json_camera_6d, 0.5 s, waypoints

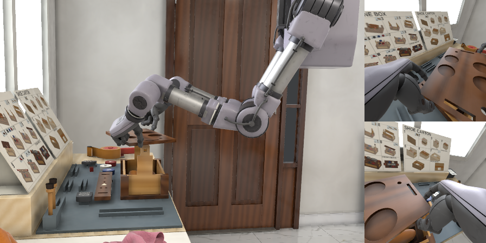R -148 35 1510, -16 96 -21, -88 -4 47, 28, tips 14 20 124, 24 82 126, 5 45 62, -12 43 56, -28 40 51. L -172 72 1227, 18 77 61, 97 -2 -25, 33, tips 11 -12 124, 23 -75 125, 5 -45 63, -12 -43 56, -28 -40 51. Base. Camera 438, 2 -99 -12
{"right": {"position": [-0.148, 0.035, 1.510], "rotation": [-0.443, -0.264, -0.857, -0.882, -0.041, 0.468], "gripper": 0.028, "thumb": [0.014, 0.020, 0.124], "index": [0.024, 0.082, 0.126], "middle": [0.005, 0.045, 0.062], "ring": [-0.012, 0.043, 0.056], "little": [-0.028, 0.040, 0.051]}, "left": {"position": [-0.172, 0.072, 1.227], "rotation": [0.181, -0.637, 0.750, 0.967, -0.023, -0.254], "gripper": 0.033, "thumb": [0.011, -0.012, 0.124], "index": [0.023, -0.075, 0.125], "middle": [0.005, -0.045, 0.063], "ring": [-0.012, -0.043, 0.056], "little": [-0.028, -0.040, 0.051]}, "base": [0.000, 0.000, 0.000]}

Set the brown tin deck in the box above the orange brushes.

{"right": {"position": [-0.102, 0.038, 1.543], "rotation": [-0.641, -0.297, -0.708, -0.726, -0.066, 0.685], "gripper": 0.013, "thumb": [0.022, 0.029, 0.122], "index": [0.022, 0.064, 0.123], "middle": [0.005, 0.045, 0.062], "ring": [-0.012, 0.043, 0.056], "little": [-0.027, 0.039, 0.052]}, "left": {"position": [-0.200, 0.067, 1.287], "rotation": [0.398, -0.627, 0.669, 0.865, 0.014, -0.501], "gripper": 0.019, "thumb": [0.021, -0.026, 0.123], "index": [0.022, -0.067, 0.124], "middle": [0.005, -0.044, 0.063], "ring": [-0.012, -0.042, 0.056], "little": [-0.027, -0.040, 0.051]}, "base": [0.000, 0.000, -0.001]}
